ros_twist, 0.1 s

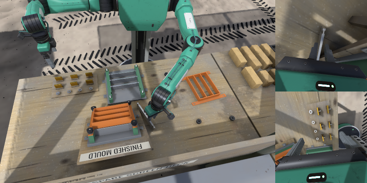R 538 -496 278, 0 0 -100, -98 -18 0, 110. L 804 37 79, 8 -13 -99, 51 -85 16, 21. Base. Camera 1188 -58 953, -54 2 -84, 1 100 1

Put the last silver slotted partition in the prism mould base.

right_twist: {linear: {x: 0.000, y: 0.000, z: 0.000}, angular: {x: 0.00, y: 0.00, z: 0.00}}
right_gripper: {position: 0.110}
left_twist: {linear: {x: -0.063, y: -0.045, z: -0.057}, angular: {x: 0.02, y: 0.02, z: -0.09}}
left_gripper: {position: 0.021}
cmd_vel: {linear: {x: 0.000, y: 0.000}, angular: {z: 0.00}}
